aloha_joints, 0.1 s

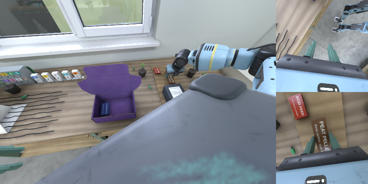R joints 101 80 -103 100 69 -58 53, 464 -531 67, 27 -14 -95, -43 -90 1, 45. L joints 139 75 -120 131 103 -72 -39, 356 288 204, 0 -25 -97, -100 0 0, 40. Torso joints 459. Base. Head -32 53. Camera 144 -39 567, 51 -32 -80, -53 -85 0
[2.428, 1.311, -2.103, 2.278, 1.802, -1.263, -0.674, 0.36, 1.770, 1.401, -1.799, 1.741, 1.209, -1.007, 0.924, 0.41, 0.459, 0.000, 0.000, 0.000, -0.555, 0.928]

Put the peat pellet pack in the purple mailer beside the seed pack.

[2.427, 1.310, -2.103, 2.277, 1.802, -1.262, -0.674, 0.36, 1.840, 1.446, -1.718, 1.799, 1.263, -1.152, 0.881, 0.38, 0.459, 0.000, 0.000, 0.000, -0.555, 0.928]
